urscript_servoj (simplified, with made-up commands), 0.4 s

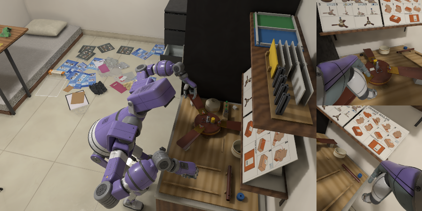R joints 114 91 -51 128 89 -68 26, 452 -301 1061, 20 6 -98, 95 25 21, 20, tips 15 22 124, 15 71 125, 6 43 74, -10 40 66. L joints -29 64 81 126 108 -66 19, 365 353 976, 2 -50 -87, -100 1 -3, 25, tips 15 -19 125, 15 -74 126, 6 -43 74, -10 -40 66. Torso joints 328. Base. Camera 454 -946 2181, -17 69 -71, 97 23 -1
right: servoj([1.9891, 1.5858, -0.8903, 2.2352, 1.5477, -1.1926, 0.4606])
right: rq_move(202)
right: set_thumb([0.015, 0.022, 0.124])
right: set_index([0.015, 0.071, 0.125])
right: set_middle([0.006, 0.043, 0.074])
right: set_ring([-0.010, 0.040, 0.066])
left: servoj([-0.5143, 1.1159, 1.4154, 2.1959, 1.8818, -1.1509, 0.3294])
left: rq_move(189)
left: set_thumb([0.015, -0.019, 0.125])
left: set_index([0.015, -0.074, 0.126])
left: set_middle([0.006, -0.043, 0.074])
left: set_ring([-0.010, -0.040, 0.066])
set_torso([0.328])
set_base([0.000, 0.000, 0.0000])

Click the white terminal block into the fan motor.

right: rq_move(203)
right: set_thumb([0.015, 0.023, 0.124])
right: set_middle([0.006, 0.044, 0.075])
left: servoj([-0.3080, 1.1378, 1.2316, 2.1695, 1.8219, -1.1460, 0.2746])
left: set_middle([0.006, -0.044, 0.074])
left: set_ring([-0.010, -0.040, 0.065])
